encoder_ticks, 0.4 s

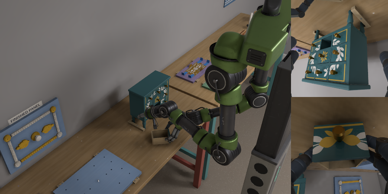R joints -43 -8 83 -54 -50 -50, 456 39 46, 45 45 -78, -71 71 0, 65, tips 0 -40 145, 12 42 147, -12 42 146. L joints -8 -15 117 -12 -49 -110, 513 115 217, 44 -51 -74, 74 67 -2, 126, tips 0 72 145, 12 -71 147, -12 -71 147. Torso joints 837. Base. Camera -294 1188 1375, 49 -62 -61, -79 -61 -2
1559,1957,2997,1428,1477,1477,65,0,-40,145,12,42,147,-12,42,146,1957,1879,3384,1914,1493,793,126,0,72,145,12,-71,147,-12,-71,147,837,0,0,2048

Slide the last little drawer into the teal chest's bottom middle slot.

1551,1925,3143,1469,1354,1426,50,0,-16,139,12,21,144,-12,20,143,1957,1879,3384,1914,1493,793,126,0,72,146,12,-71,147,-12,-71,147,837,0,0,2048
